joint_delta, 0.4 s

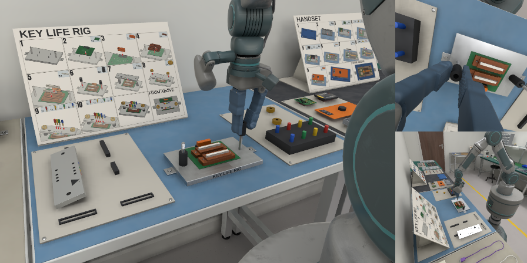R joints -2 35 110 0 35 -20, 543 15 70, 0 0 -100, -36 93 0, 18. Torso joints 172. Base. Camera -105 198 396, 88 -11 -45, -12 -99 2

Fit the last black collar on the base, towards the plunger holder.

R500505501500494500494 B500500500
